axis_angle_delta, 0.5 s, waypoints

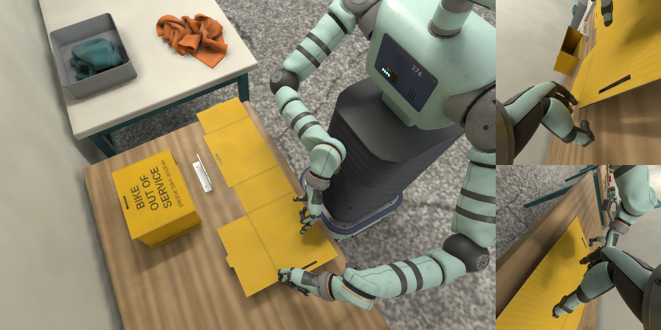R 474 144 67, 49 -16 -86, 34 94 2, 60, tips 13 -10 103, 13 87 104, 5 37 63. L 591 295 44, 38 3 -92, -56 80 -20, 22, tips 14 -16 91, 13 -63 91, 5 -37 63. Base. Camera 695 335 924, -17 -42 -89, -89 46 -5

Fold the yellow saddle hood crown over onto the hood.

right position: -0.4 4.5 -0.5; rotation: -0.10 -0.34 0.93 5.9; gripper: 6.0; thumb: 0.0 0.0 0.0; index: 0.0 0.2 0.0; middle: 0.0 0.0 0.0
left position: 5.5 -0.3 -0.6; rotation: 0.14 -0.75 0.64 17.4; gripper: 2.2; thumb: 0.0 0.0 0.0; index: 0.0 0.0 0.0; middle: 0.1 0.0 0.0
base: 0.0 0.0 0.0
